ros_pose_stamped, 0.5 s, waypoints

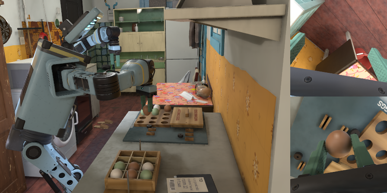R 394 -395 137, 0 0 -100, -21 98 0, 42. L 430 168 295, 0 0 -100, 0 100 0, 110. Base. Camera -148 -1580 540, 40 88 -25, 91 -42 -3
right_pose: {position: {x: 0.3941, y: -0.3951, z: 0.1368}, orientation: {x: -0.107, y: 0.994, z: -0.002, w: 0.001}}
right_gripper: {position: 0.0419}
left_pose: {position: {x: 0.4302, y: 0.1684, z: 0.2949}, orientation: {x: 0.000, y: -1.000, z: 0.001, w: 0.000}}
left_gripper: {position: 0.1100}
base: {forward: 0.0000, left: 0.0000, turn_left: 0.000}

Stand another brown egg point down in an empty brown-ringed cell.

right_pose: {position: {x: 0.2871, y: -0.5656, z: 0.1374}, orientation: {x: -0.106, y: 0.994, z: -0.004, w: 0.000}}
right_gripper: {position: 0.0388}
left_pose: {position: {x: 0.4300, y: 0.1682, z: 0.2952}, orientation: {x: 0.000, y: -1.000, z: 0.000, w: 0.000}}
